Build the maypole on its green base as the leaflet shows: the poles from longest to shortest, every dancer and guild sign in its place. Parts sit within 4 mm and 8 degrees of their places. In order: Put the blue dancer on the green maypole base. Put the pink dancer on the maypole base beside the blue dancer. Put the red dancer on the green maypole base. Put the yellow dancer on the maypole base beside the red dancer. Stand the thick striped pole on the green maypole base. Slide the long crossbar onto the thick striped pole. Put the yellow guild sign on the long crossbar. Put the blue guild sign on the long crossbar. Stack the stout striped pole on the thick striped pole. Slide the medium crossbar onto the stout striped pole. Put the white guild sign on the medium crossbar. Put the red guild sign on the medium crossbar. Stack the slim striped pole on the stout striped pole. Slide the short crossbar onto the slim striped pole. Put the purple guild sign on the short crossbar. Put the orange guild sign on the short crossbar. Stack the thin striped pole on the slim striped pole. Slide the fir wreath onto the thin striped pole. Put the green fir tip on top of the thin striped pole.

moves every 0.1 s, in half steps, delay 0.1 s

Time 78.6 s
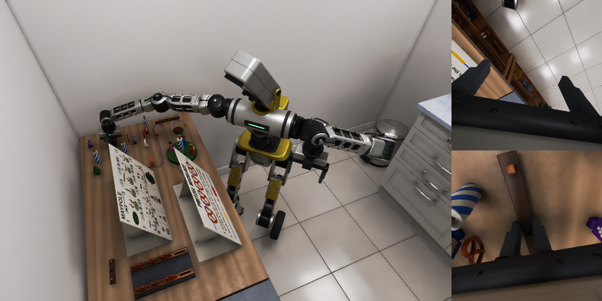C545 R339777543485598510407489466019e416709550 L572708425500600500591500459110e639680435

R528408482
R546414471
R562422461e523490554
R572434456e521496547
R578454451e520496538
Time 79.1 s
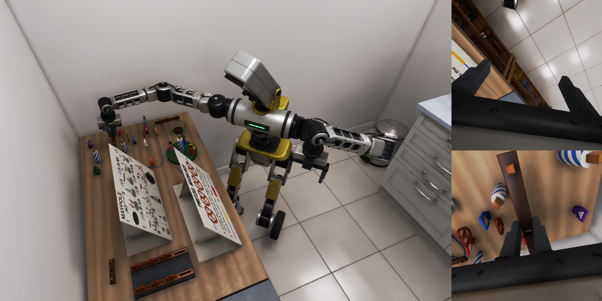C545 R350752535485598510407489466019e422703566 L572708425500600500591500459110e638681435

R585470446e517496533
R591486443
R593496440
R593502440
R592506442
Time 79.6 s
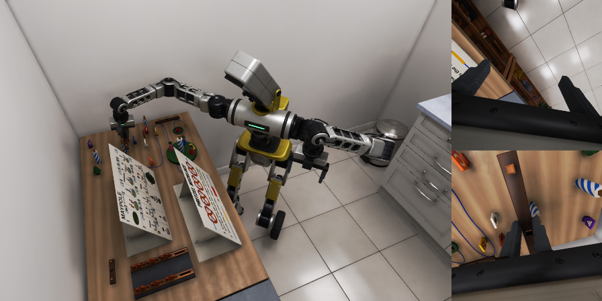C545 R373746521484598510407489466019e426702572 L572708425500600500591500459110e638681435

R591516443
R588530443
R582548447
R574558453
R560556464
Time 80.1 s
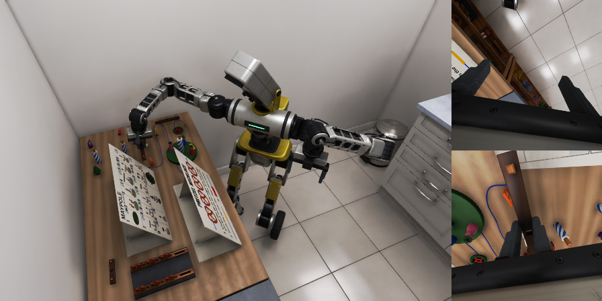C545 R393752508485598510407489466019e425702571 L572708425500600500591500459110e638681435

R543546474
R523526485
hold
hold
R500500500
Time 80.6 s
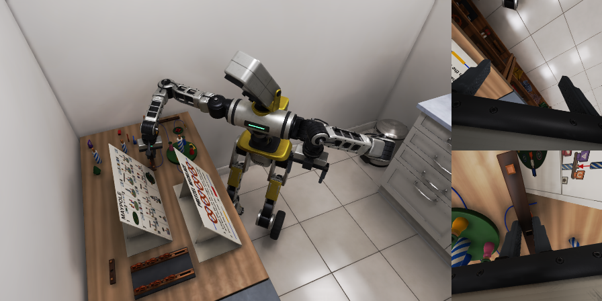C545 R403761502486598510407490466019e423702568 L572708425500600500591500459110e638681435

B500500499
B500500490
B500500475
R499500502 B500500458
R499500504 L497500500 B500500444
B500500435
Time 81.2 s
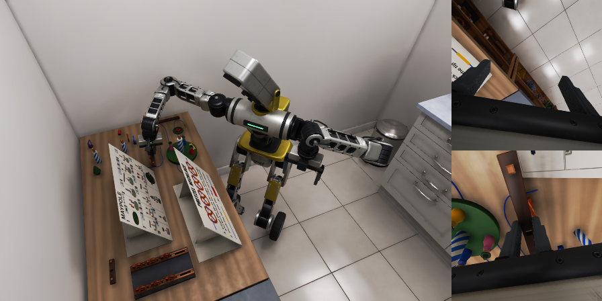C545 R402761512486598511404490472019e427702576 L566708423500600500588500453110e632681429

B500500433
B500500436
B500500445
B500500458
B500500475
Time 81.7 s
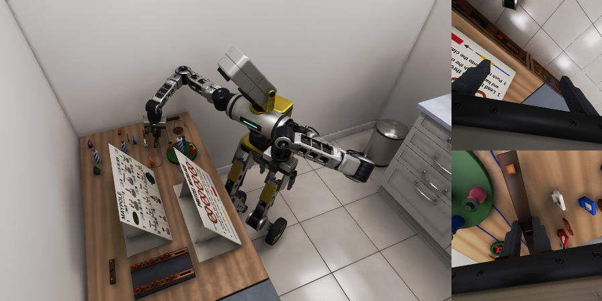C545 R404762548489598514401490497019e445702605 L541708421500600500574500433110e605681409

R499500497
R500500496 L503500499
hold
hold
hold
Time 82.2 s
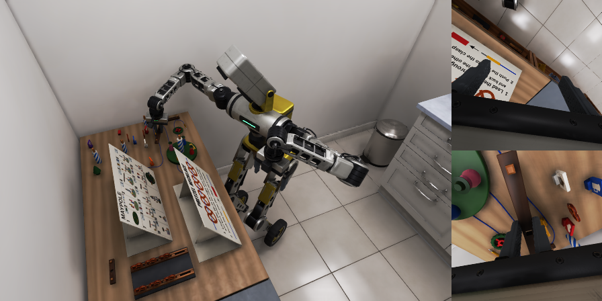C545 R405762551490598514401490500019e446702606 L539708421500600500572500431110e604681408

R505496498500510500500
R510492495500520500500
R515488493500530500500
R518488492500536500500
R518488492500538500500
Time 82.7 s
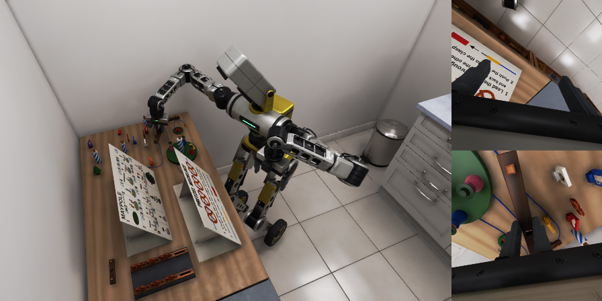C545 R407760550492598515401490513019e446703605 L539708421500600500572500431110e604681408

R518486492500536500500
R518486492500536500500
R521488491500538500500
R521488491500538500500
R520486493501538498500
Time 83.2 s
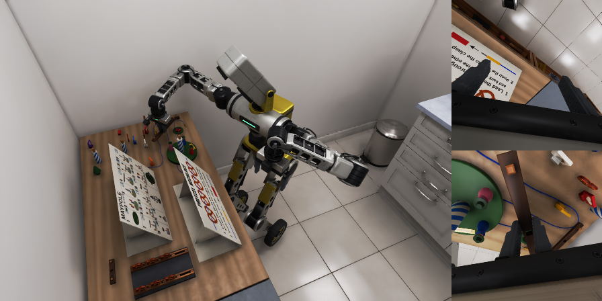C545 R413756548498598517413489549019e444703604 L539708421500600500572500431110e604681408

R518486492500538500500
R519486490500538500500
R519486490500536500500
R519486490498536499500
R519488490498538499500
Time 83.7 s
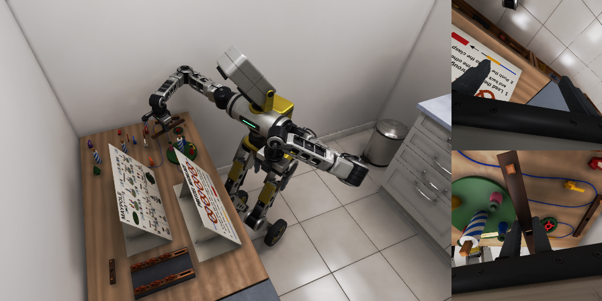C545 R417753545503598517433489573019e443703603 L539708421500600500572500431110e604681408

R518488492500538500500
R519486490500538500500
R519486490500538500500
R519486490501538498500
R519486490501536498500
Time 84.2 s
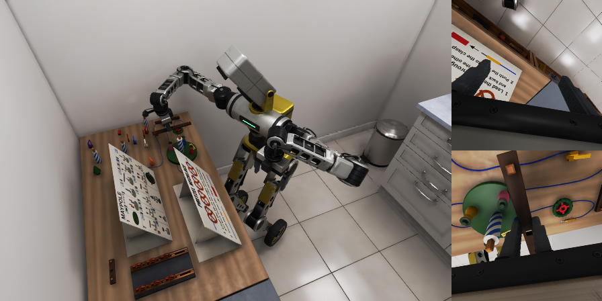C545 R422749543509599514462490592019e443703602 L539708421500600500572500431110e604681408

R519488490500536500500
R519488490500538500500
R519486490500538500500
R519486490500538500500
R519486490500538500500
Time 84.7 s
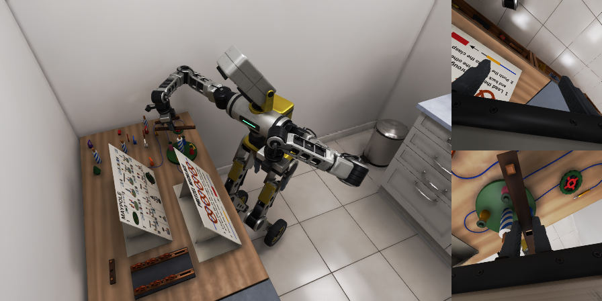C545 R428745540514599510499490599019e442703602 L539708421500600500572500431110e604681408

R517486489498538499500
R517486489498536499500
R519488490500536500500
R519490490500538500500
R519490490500538500500
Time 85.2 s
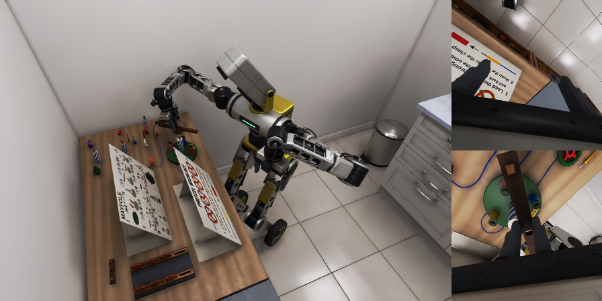C545 R432742537516599505530490595019e443702603 L539708421500600500572500431110e604681408

R519494488500538500500
R520498486501538498500
R522500487499538497500
R520500486498536499500
R521500489500536500500
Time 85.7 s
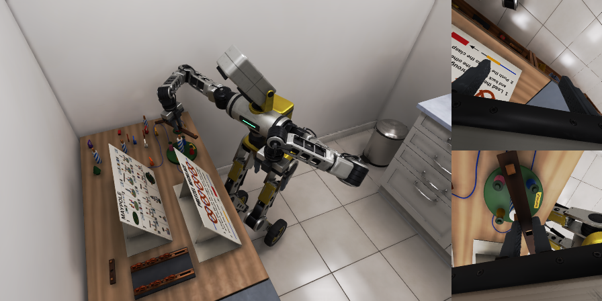C545 R438741534517598499561490578019e444702604 L539708421500600500572500431110e604681408

R519500488500536500500e502504505
R517500489500532500500e501504503
R514500492500524500500e500502500
R508500497500514500500e502500501
hold
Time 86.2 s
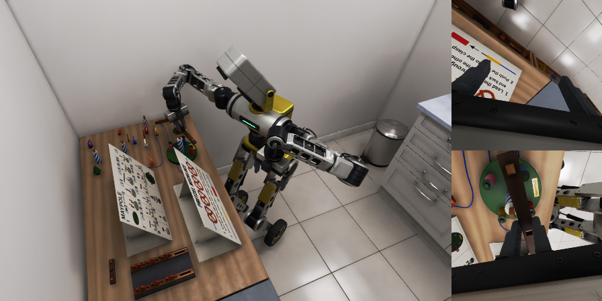C545 R442741531516599494582490557019e445702604 L539708421500600500572500431110e604681408

hold
hold
R477508504499500504500
R457516507495500507500
R459524506
